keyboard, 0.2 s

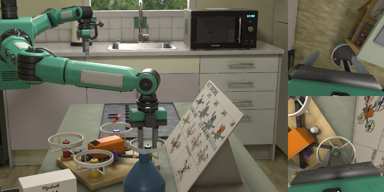R 9 474 1245, 0 100 0, 98 0 19, 31. L -318 317 2281, 0 100 0, 25 0 -97, 110. Base. Camera 1341, 0 24 97, 100 1 0

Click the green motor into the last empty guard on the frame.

R> r1
